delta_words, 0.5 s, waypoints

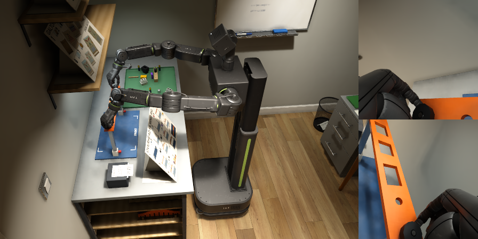R -426 1133 1498, 0 100 1, -70 1 -71, 14, tips 12 20 104, 13 56 105, 6 36 61, -8 33 55, -18 33 49. L -405 1134 1138, 1 100 0, 75 0 66, 14, tips 13 -20 104, 13 -57 105, 5 -37 61, -8 -34 54, -18 -33 49. Base. Camera 1386, -1 69 72, 100 2 0

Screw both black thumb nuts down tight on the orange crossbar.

R right 2 near 2 cw 32 open 2t500498500i500502500m500500499r500500501l500500500 L right 1 up 1 near 1 cw 32 open 1t500501500i500499500m500500500r500500500l500500500 B500500500
